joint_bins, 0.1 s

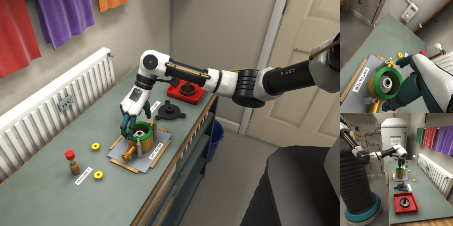R joints 20 38 83 68 -86 -61, 471 -384 125, 1 -1 -100, 51 86 -1, 96, tips 15 -10 123, 24 104 125, 6 104 125, -10 40 64, -22 39 58. Torso joints 447. Base. Camera 336 234 756, 3 -74 -67, -100 -6 2

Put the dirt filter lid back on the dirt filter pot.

128 129 129 128 128 129 217 128 141 129 128 119 128 128 118 128 128 128 128 128 128 128 128 128 128 128
